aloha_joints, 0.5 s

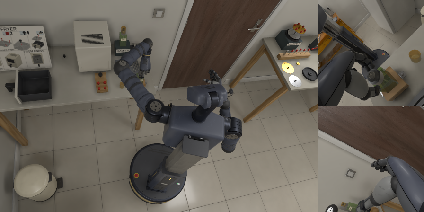R joints 0 22 -11 144 20 -45 107, 465 -96 1172, 44 89 10, 90 -43 -11, 96, tips 15 -12 123, 21 106 124, 4 106 125, -13 107 122, -28 104 102. L joints 89 49 -99 74 113 -111 -144, 482 345 998, 0 0 -100, 99 15 0, 44, tips 15 -17 124, 23 -77 125, 7 -77 126, -10 -41 62, -22 -40 56. Torso joints 749. Base. Camera -513 317 2351, 49 -9 -87, 15 -97 18
[1.556, 0.849, -1.731, 1.296, 1.980, -1.939, -2.506, 0.46, 0.015, -0.017, 0.124, 0.023, -0.077, 0.125, 0.007, -0.077, 0.126, -0.010, -0.041, 0.062, -0.022, -0.040, 0.056, 0.000, 0.391, -0.186, 2.511, 0.354, -0.777, 1.860, 1.00, 0.015, -0.012, 0.123, 0.021, 0.106, 0.124, 0.004, 0.106, 0.125, -0.013, 0.107, 0.122, -0.028, 0.104, 0.102, 0.749, 0.000, 0.000, 0.000]

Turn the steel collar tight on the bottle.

[1.507, 1.062, -1.660, 1.369, 2.200, -1.577, -1.825, 0.47, 0.016, -0.018, 0.124, 0.023, -0.076, 0.125, 0.006, -0.077, 0.125, -0.010, -0.040, 0.065, -0.021, -0.039, 0.060, -0.010, 0.393, -0.185, 2.507, 0.355, -0.764, 1.856, 1.00, 0.015, -0.012, 0.123, 0.021, 0.106, 0.124, 0.004, 0.106, 0.125, -0.013, 0.107, 0.122, -0.028, 0.104, 0.102, 0.752, 0.000, 0.000, 0.000]
